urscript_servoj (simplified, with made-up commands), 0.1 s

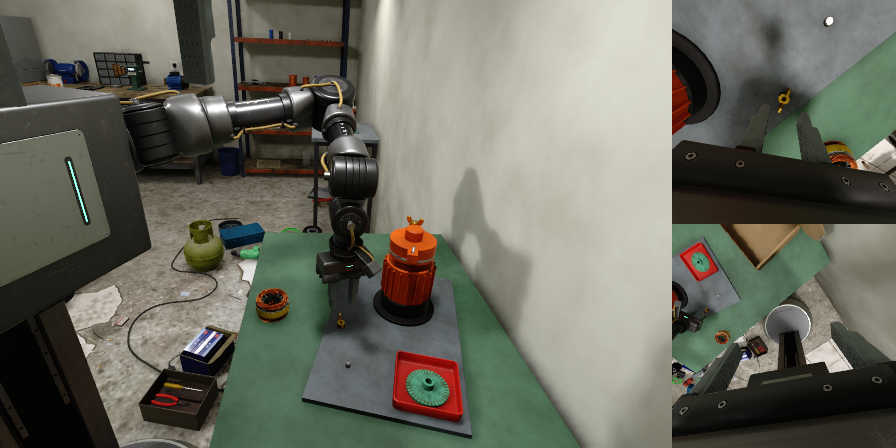R joints 167 -6 -146 82 -25 84 -171, 453 -64 1354, 0 0 -100, 0 -100 0, 110. L joints 104 54 -124 118 -66 -3 107, 432 375 866, -1 0 -100, -70 -71 0, 34. Torso joints 720. Base. Camera 647 -216 1372, -33 83 -45, 92 39 4
right: servoj([2.9097, -0.0981, -2.5561, 1.4250, -0.4416, 1.4587, -2.9900])
right: rq_move(0)
left: servoj([1.8140, 0.9365, -2.1641, 2.0623, -1.1583, -0.0511, 1.8609])
left: rq_move(175)
set_torso([0.720])
set_base([0.000, 0.000, 0.0000])

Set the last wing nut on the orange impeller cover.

right: servoj([2.9107, -0.0975, -2.5552, 1.4264, -0.4419, 1.4583, -2.9895])
left: servoj([1.7459, 0.9362, -2.1616, 2.0331, -1.1167, -0.1007, 1.9540])
set_base([0.000, 0.000, -0.0001])
